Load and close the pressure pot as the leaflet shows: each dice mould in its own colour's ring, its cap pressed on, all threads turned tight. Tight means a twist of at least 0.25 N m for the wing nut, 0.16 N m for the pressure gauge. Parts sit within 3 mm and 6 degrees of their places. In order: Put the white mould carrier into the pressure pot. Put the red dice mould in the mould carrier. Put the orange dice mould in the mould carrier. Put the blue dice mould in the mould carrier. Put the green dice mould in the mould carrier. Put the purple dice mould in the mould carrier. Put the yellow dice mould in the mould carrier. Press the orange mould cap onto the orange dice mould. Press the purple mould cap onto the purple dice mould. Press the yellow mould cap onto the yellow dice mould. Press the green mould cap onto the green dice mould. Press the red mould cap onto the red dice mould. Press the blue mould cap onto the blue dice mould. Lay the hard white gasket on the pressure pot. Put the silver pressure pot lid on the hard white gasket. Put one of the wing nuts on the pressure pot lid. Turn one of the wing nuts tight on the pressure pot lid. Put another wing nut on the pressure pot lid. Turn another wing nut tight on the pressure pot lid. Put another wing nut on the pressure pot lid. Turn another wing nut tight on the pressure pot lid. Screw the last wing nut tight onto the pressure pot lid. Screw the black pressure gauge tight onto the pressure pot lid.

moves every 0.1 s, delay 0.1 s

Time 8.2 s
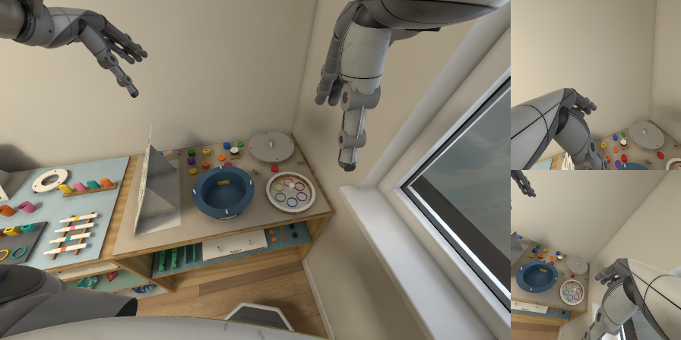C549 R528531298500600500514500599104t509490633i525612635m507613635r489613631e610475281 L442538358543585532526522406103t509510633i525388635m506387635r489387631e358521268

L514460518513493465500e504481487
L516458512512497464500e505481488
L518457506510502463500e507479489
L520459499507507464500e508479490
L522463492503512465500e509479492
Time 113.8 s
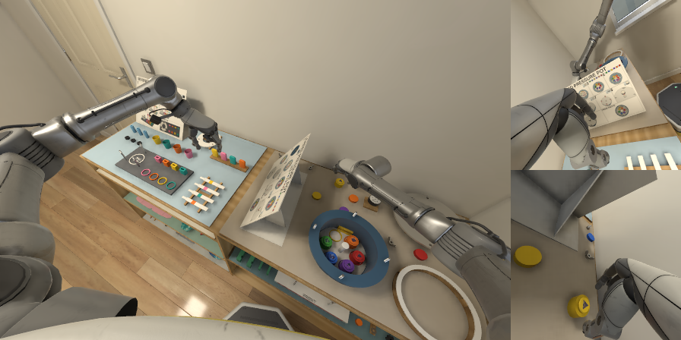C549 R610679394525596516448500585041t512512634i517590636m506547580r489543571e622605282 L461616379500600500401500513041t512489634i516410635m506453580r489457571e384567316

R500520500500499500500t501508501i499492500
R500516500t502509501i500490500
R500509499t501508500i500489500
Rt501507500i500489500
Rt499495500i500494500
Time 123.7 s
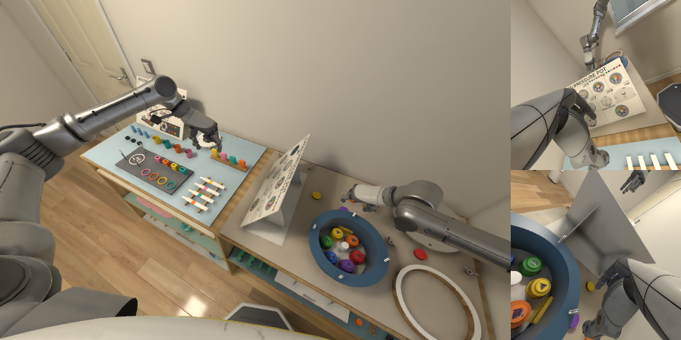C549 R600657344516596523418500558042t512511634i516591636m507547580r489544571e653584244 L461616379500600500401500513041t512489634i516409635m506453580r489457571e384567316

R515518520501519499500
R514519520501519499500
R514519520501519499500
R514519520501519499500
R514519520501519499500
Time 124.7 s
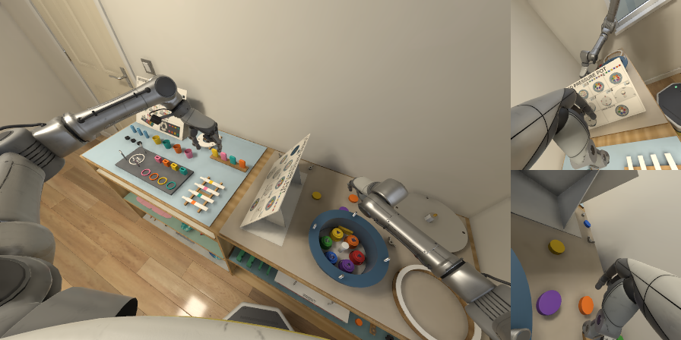C549 R617678367527596507477500597042t512511634i516591636m507547580r489544571e630615253 L461617379500600500401500513041t512489634i516409635m506453580r489457571e384567316

R511514515500514499500
R507510510501510499500
R503505505501506499500
R501502500
hold
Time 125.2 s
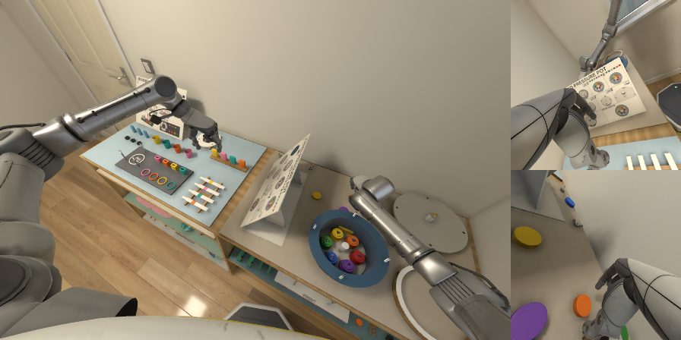C549 R622683373529596501497500600042t512511634i516591636m507547580r489544571e619621260 L461617379500600500401500513041t512489634i516410635m506453580r489457571e384567316

hold
hold
hold
hold
R500507500i500499500
R500514501t501503500i500495500
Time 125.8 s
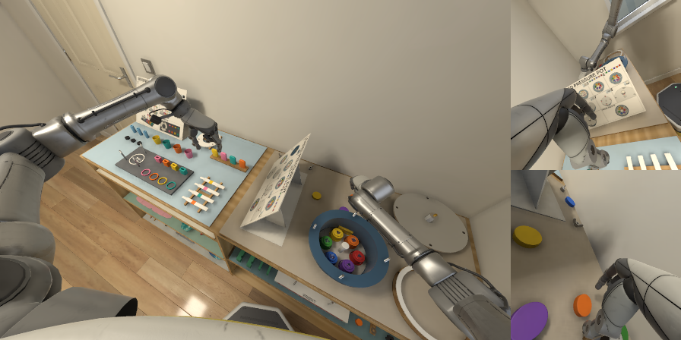C549 R622684373529596501497500600042t512511634i516591636m507547580r489544571e619621260 L461617379500600500401500513041t512489634i516409635m506453580r489457571e384567316

R500515500t501507500i500492500
R500512499t502509500i500490500
R500507499t501509500i500489500
Rt501507500i500489500
Rt501507500i500494500
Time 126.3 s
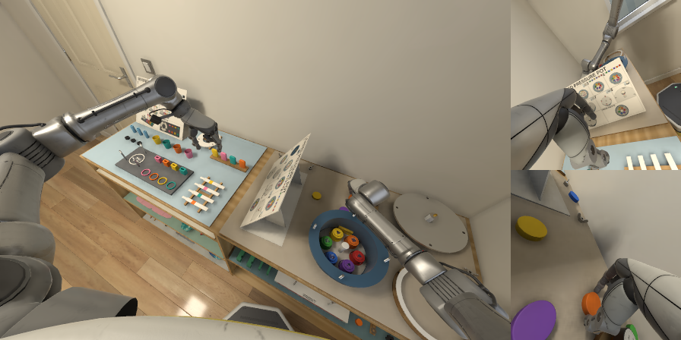C549 R622690374529596501497499600026t514521634i516579636m507547580r489544571e616623262 L461617379500600500401500513041t512489634i516409635m506453580r489457571e384567316

Ri500497499
Rt500505499i502489498m500500499r500500499
Rt501514497i503479495m500500496r500500497
Rt501520494i504473492
Rt501521494m500500497r500500497
R500498498t502524494i503474492m500500497r500500497
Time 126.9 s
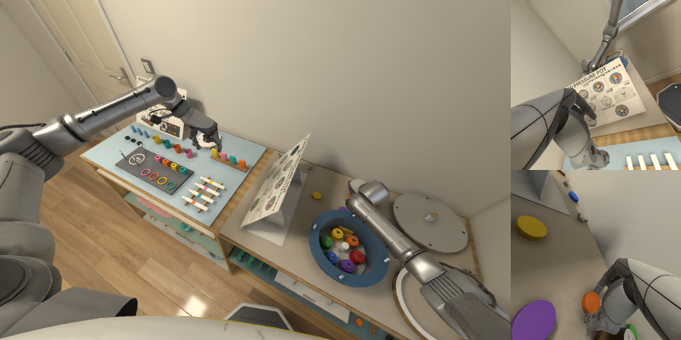C549 R622690374529596502497499600021t514524634i517575635m507547577r489544569e616623262 L461617379500600500401500513041t512489634i516409635m506453580r489457571e384567316

R499487497t502523494m500500497r500500497
R498475494500499500500t501520495i502479494m500500497r500501497
R494467484500497500500t501518496i502483495m500500497r500501497
R489465473500494500500t501520495i503480494m500500497r500501497
R486466465499493500500t502523494i504478493m500500497r500501497e525489472
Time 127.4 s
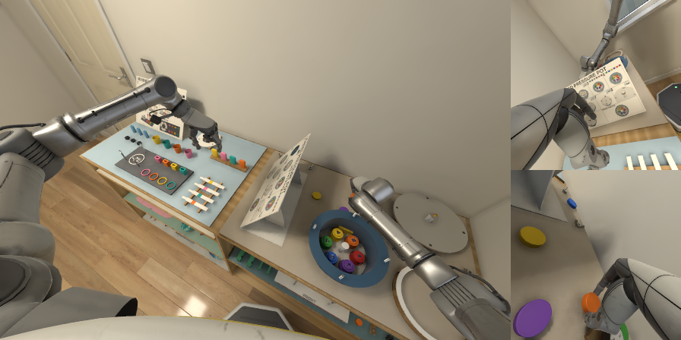C549 R620681370529596502495499600020t514524634i516573635m507547572r489545564e620621257 L461617379500600500401500513041t512489634i516410635m506453580r489457571e384567316

R486468461499492500500t502524494i504477493m500501497
R485470461499492500500t502524494r500501498
R485471461499492501500t502524494m500501499r500501499
R485470461499492501500t501523494
R484471461499492500500t501523493i503476492
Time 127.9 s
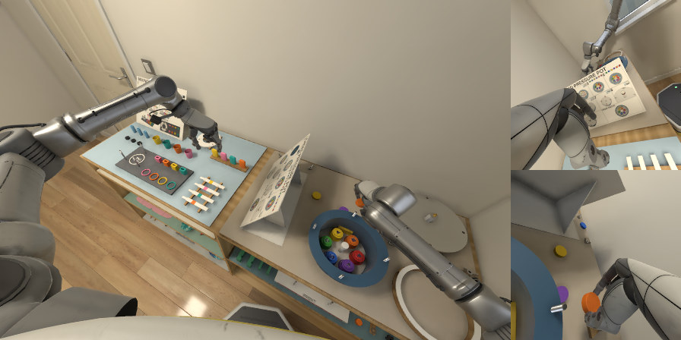C549 R613665351529595507481499598020t514525634i517573635m507548568r489546560e633616240 L461617379500600500401500513041t512489634i516410635m506453580r489457571e384567316

R483480458499492500500t501523493
R483491456499492500500t502523494
R484506457499492500500t502523494
R485518461499492501500t502523494
R488520469500493501500t502523494
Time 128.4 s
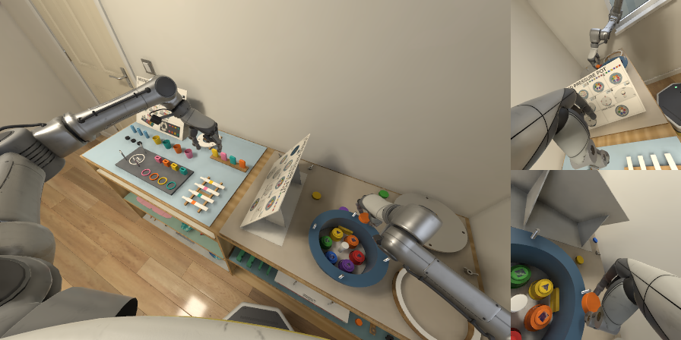C549 R604657329528595510466500594020t514525634i516573635m507548568r489546560e639610222 L461617379500600500401500513041t512489634i516410635m506453580r489457571e384567316

R492515479500496500500t501520495i503480494
R495508489499498500500t500512498i502487497
Rt500510498i502490497
Rt500510498i502490498
Rt500511498
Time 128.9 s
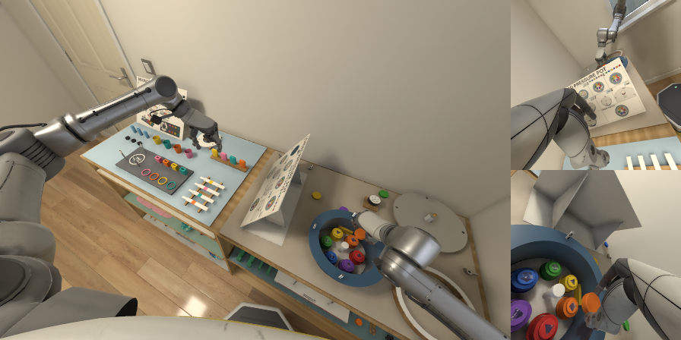C549 R600664319527596512459500591021t514523634i516573635m507548568r489546560e638610213 L461617380500600500401500513041t512489634i516410635m506453580r489457571e384567317

Rt500511498
R500499498t500511498i501488497
Rt500511498
Rt500511498
Rt500511498
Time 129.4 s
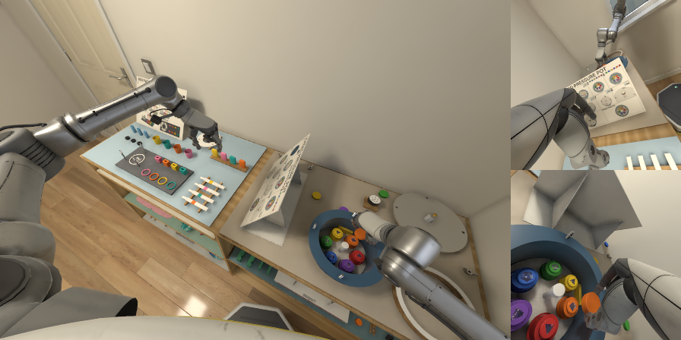C549 R600664319527596512459500591022t514523634i516574635m507548568r489546560e638610213 L461617379500600500401500513041t512489634i516410635m506453580r489457571e384567317

Rt500511498
R500501499t500511498
R500511500501500500500t500512498
R500522501t500512498
R500528501t500512498
R499529500t500512498
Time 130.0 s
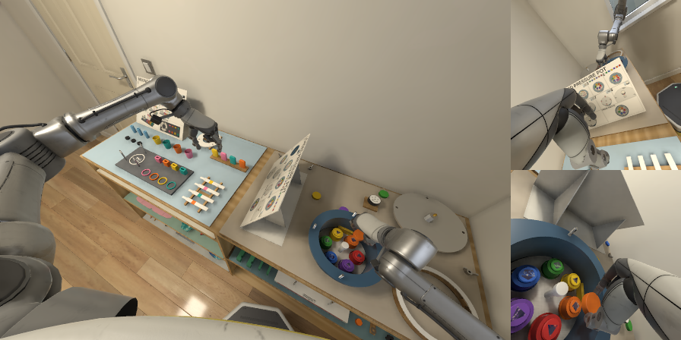C549 R600669320527596512459500591022t514523634i516574635m507548568r489546560e636612213 L461617379500600500401500513041t512489634i516410635m506453580r489457571e384567317

R499522499t500514497i502486497
R500514498501500501500t501517496i503484496
R500510498t500515497i502486497
R500508498t500512498i502488498
R500506499t500513497i501487497
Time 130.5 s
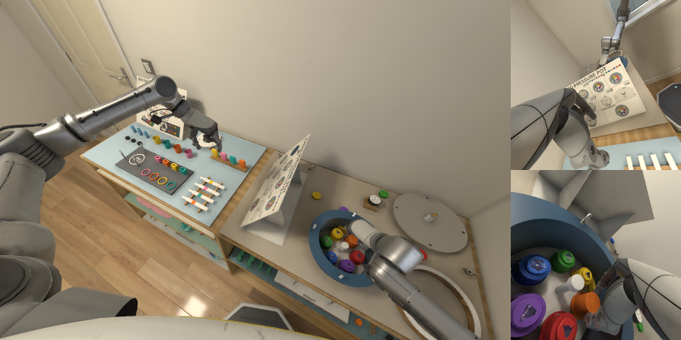C549 R600680320526596513459499591022t514523634i516574636m507548568r489546560e631617211 L461617379500600500401500513041t512489634i516409635m506453580r489457571e384567317

Rt500516497i502484496
Rt501518496i503482495
Rt501522495i503481494
Rt501524494i503479494
Rt502527493i504477493
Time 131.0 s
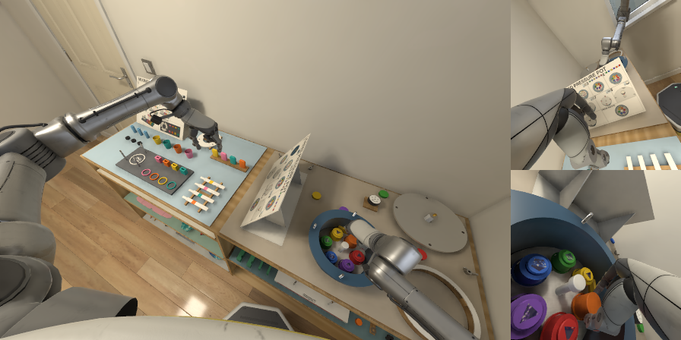C549 R600681320526596513459499591023t514522634i516573635m507548568r489546560e631618212 L461617380500600500401500513041t512489634i516409635m506453580r489457571e384568317

R500500499500500500500t502526494
Rt502525494
Rt502526494
Rt502525494
Rt502526494
R500499499t502526494
Rt502526494
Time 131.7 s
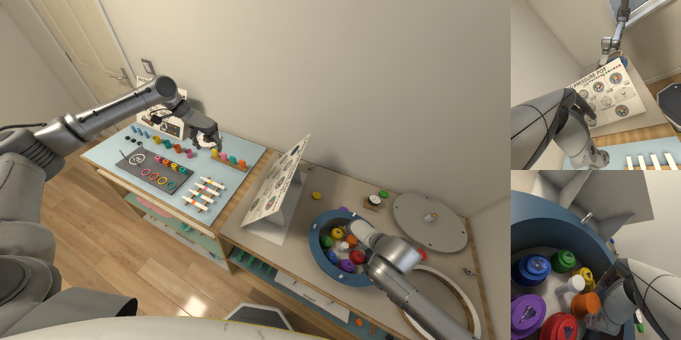C549 R600680320526596513459498591023t514522634i517573635m507548568r489546560e631618212 L461617380500600500401500513041t512489634i516410635m506453580r489457571e384568317

Rt502526493
Rt502525493
R500499499t502526493
Rt502525494
Rt502525493i502476492
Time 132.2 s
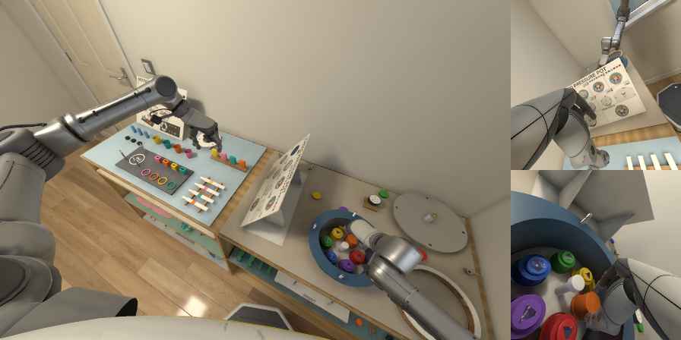C549 R600680320526596513459499591022t514523634i518574636m507548568r489546560e631617211 L461617380500600500401500513041t512489634i516410635m506453580r489457571e384567317

Rt502525493
Rt502522495i502479494
Rt501509498i502491498
Rt500499500i502500500
Ri501501500
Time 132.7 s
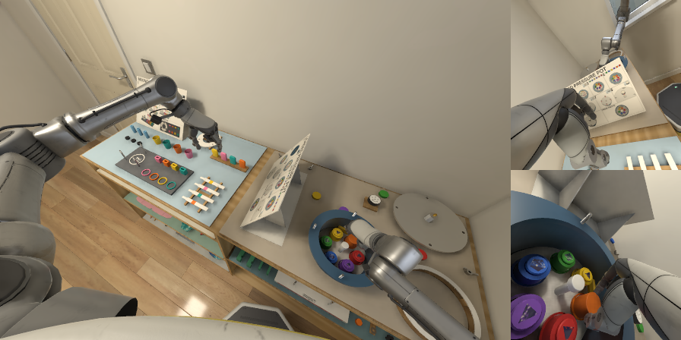C549 R600680320526596513459499591023t514522634i516575636m507548568r489546560e631617211 L461617379500600500401500513041t512489634i516410635m506453580r489457571e384567317

hold
Rt500499500i500501500
Rt500498500i501502500
Rt499495500i500507500m500499502r500499502
Rm500499506r500499506
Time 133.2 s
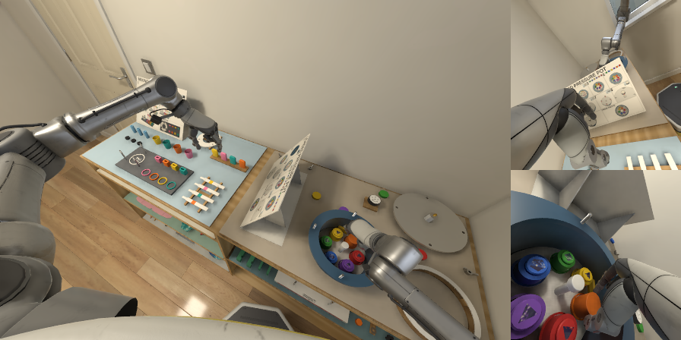C549 R600680320526596513459499591028t513519634i517578636m507548568r489546560e631617211 L461617379500600500401500513041t512489634i516409635m506453580r489457571e384567317

Rt500499500m500498508r500499506
Rm500499508r500499506
Rt500502500m500500506r500499505
Ri499500500r500499504
hold
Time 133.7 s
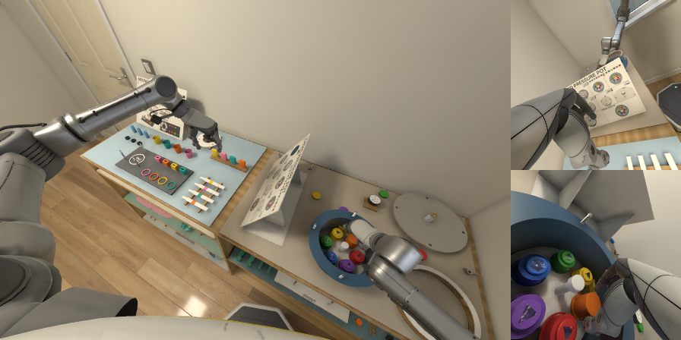C549 R600680320526596513459499591031t513517634i517583636m507546579r489544569e631617211 L461617379500600500401500513041t512489634i516410635m506453580r489457571e384567317

hold
R500490498t499497500i500503500
R500478498t499494500i500506500r500500501
R500465499t499494500i500507500
R501455503499500501500
R503455515497498505500
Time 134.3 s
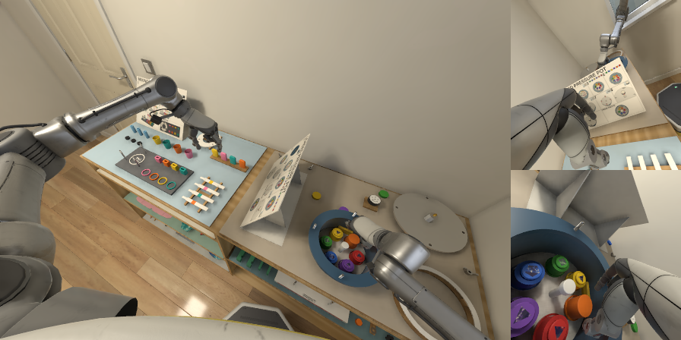C549 R600671320526596513459498591039t512513634i516589636m507547580r489544571e634614212 L461617379500600500401500513041t512489634i516410635m506453580r489457571e384567317

R506462528495497509500
R508479539493496513500
R509495545492495515500
R510503547492495515500
R510507546492495515500
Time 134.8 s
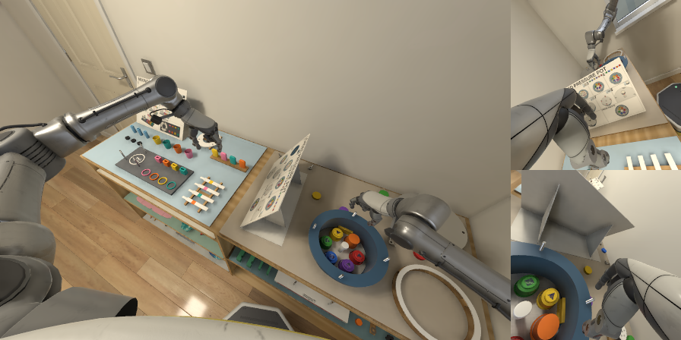C549 R602657336509600504454500589041t512512634i516591636m507547580r489544572e646599232 L461617380500600500401500513041t512489634i516410635m506453580r489457571e384567317

R508518539493496514500
R506532531495497511500
R504542520497498506500
R502545511499499503500
R501538505500500502500
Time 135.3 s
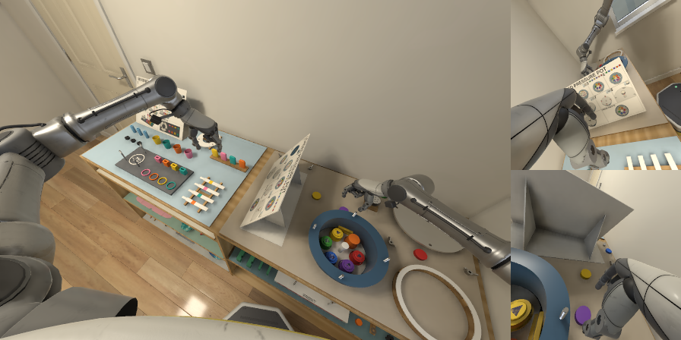C549 R605671354487599492447500585041t512512634i516591636m507547580r489544572e642599254 L461617379500600500401500513041t512489634i516409635m506453580r489457571e384567316

R500526503
R500513501
hold
hold
R499499499500500500500
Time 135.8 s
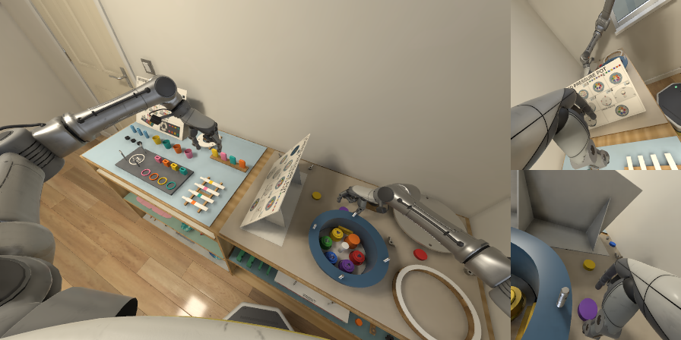C549 R605683356485599491447499585041t512512634i516591636m507547580r489544572e637604258 L461617379500600500401500513041t512489634i516409635m506453580r489457571e384567316

hold
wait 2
R499507499t501504500i500498500
R499514499t501508500i500494500
R500516499t501510500i500491500
R500513499t501509500i500490500
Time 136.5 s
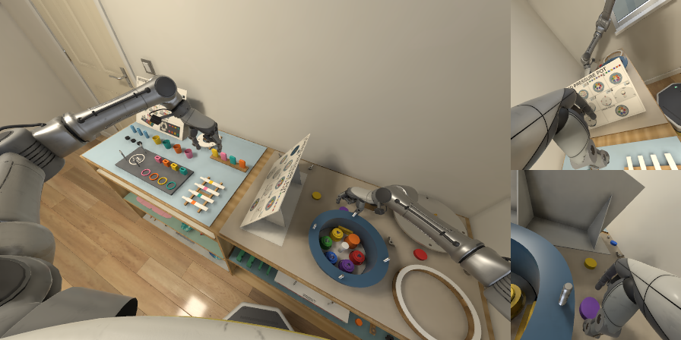C549 R605687356485598491447500585036t513515634i516588636m507547580r489544572e635606259 L461617379500600500401500513041t512489634i516409635m506453580r489457571e384567316

R499507499t501507500i500489500
Rt499495500i500494500
Rt499497500
Rt500508499i501490498m500500499r500500499
Rt502520496i503481495m500500497r500500497
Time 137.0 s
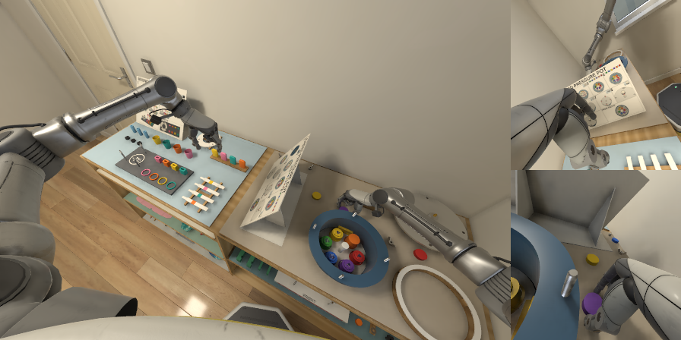C549 R605691356485598491447500585026t513520634i516577636m507547580r489544572e634608260 L461617379500600500401500513041t512489634i516409635m506453580r489457571e384567316

Rt502527493i503476492m500500496
Rt502525494r500500497
Rt502524494i503476493m500500497r500500497
R500496499t502524494m500500497r500500497
R500484498t502524494m500500497r500500497
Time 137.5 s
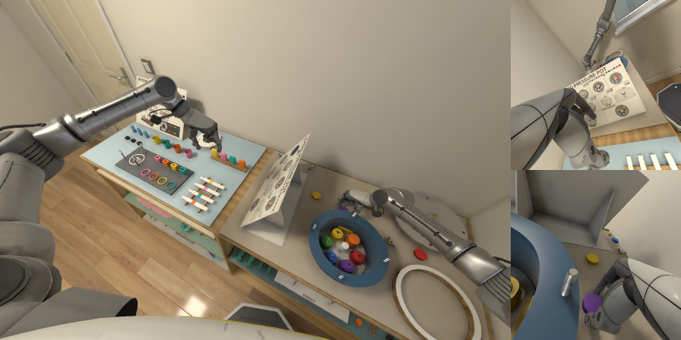C549 R605691356485598491447500585020t514524634i516572635m507547575r489544567e634608260 L461617379500600500401500513041t512489634i516409635m506453580r489457571e384567316

R499471496500499500500t502524494m500500497r500501497
R497459490500496500500t502524494m500500497r500501497
R495450485500494500500t502524494m500500497r500501497
R495446484500493500500t502524494m500501498
R495448483499493501500t502524494m500501498r500501498
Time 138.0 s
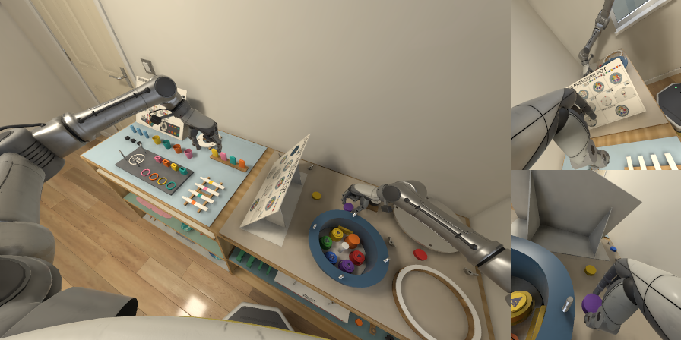C549 R604674353486599491443500582020t514524634i516572635m507547570r489545562e642600254 L461617379500600500401500513041t512489634i516409635m506453580r489457571e384567316

R492459476499490501500t502524494m500501499
R490472468499486501500t501524494m500501499r500501499
R488489460499483501500t501524494
R486501455499482501500t501524494
R486508453499481500500t501524493
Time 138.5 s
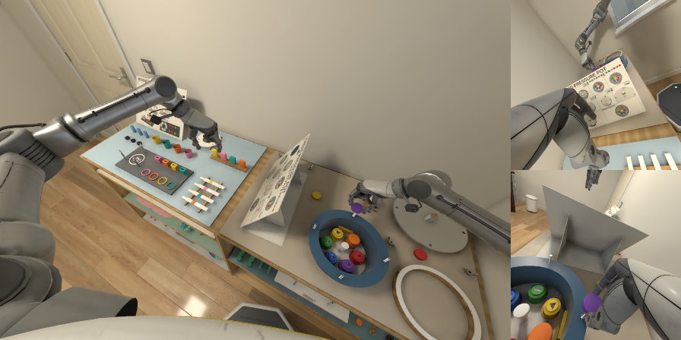C549 R600656338489599488427500568020t514524634i516572635m507549568r489546560e650588246 L461617379500600500401500513041t512489634i516410635m506453580r489457571e384567316

R486509454499481500500t501524493
R485509454499481501500t501524494
R486509453499480501500t501523494i504477492
R486509453499480500500t501523494
R486509455499482500500t501523494
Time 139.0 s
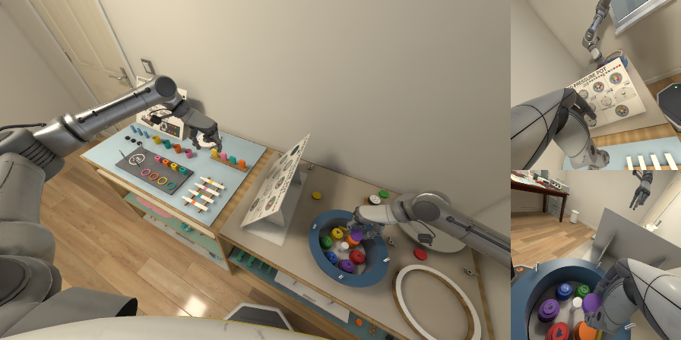C549 R593660313494599485408500538020t514524634i516572635m507549568r489546560e653585237 L461617379500600500401500513041t512489634i516410635m506453580r489457571e384567316

R489508463499485501500t501523494
R492505474499489501500t501523494
R495503486499494500500t501523494
Rt501523494
R499499499t501523494
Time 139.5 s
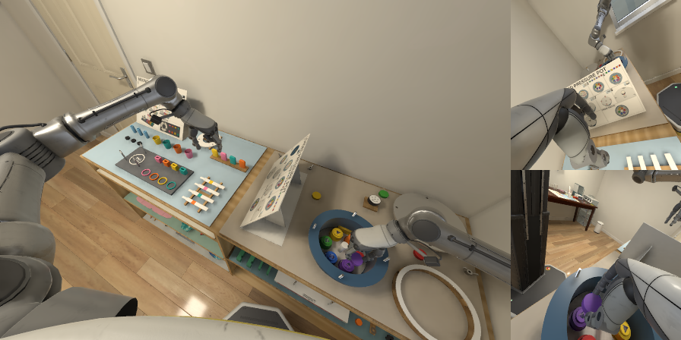C549 R588664297498599483401500515020t514524634i517572635m507549568r489546560e654585233 L461617379500600500401500513041t512489634i516409635m506453580r489457571e384567317

Rt501523494
Rt501523494
Rt501523494
Rt501523494
Rt501523494
Rt501523494
Rt501524494
R500501499t501524494
R500511498t501524494
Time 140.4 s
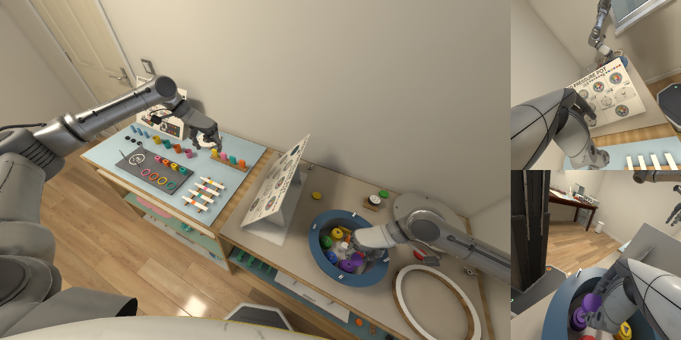C549 R588664297498598483401500515020t514524634i517572635m507549568r489546560e654585233 L461617379500600500401500513041t512489634i516409635m506453580r489457571e384567316

R501522498t501524494
R501529499t501524494i503478493
R500530499t501524494
R500522499501500500500t501524494
R500514498t501524493
